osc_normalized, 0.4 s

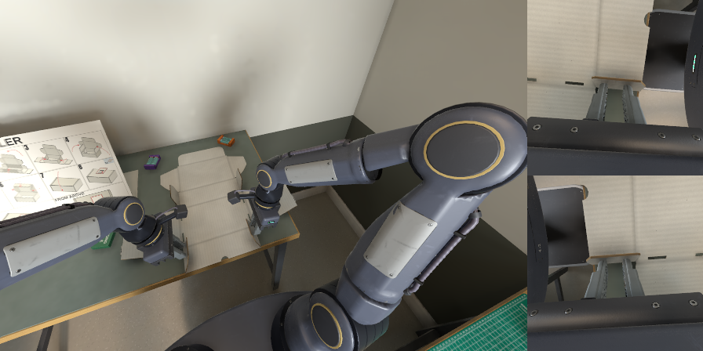R 341 -110 57, 0 24 -97, 100 0 0, 20. L 345 109 57, 0 -24 -97, -100 0 -1, 20. Base. Camera 46 -27 615, 64 -23 -73, -34 -94 0

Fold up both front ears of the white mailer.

[0.000, 0.156, -0.138, -0.133, -0.002, -0.001, 0.64, -0.005, -0.152, -0.138, 0.147, 0.005, -0.001, 0.64, 0.000, 0.000, 0.000]
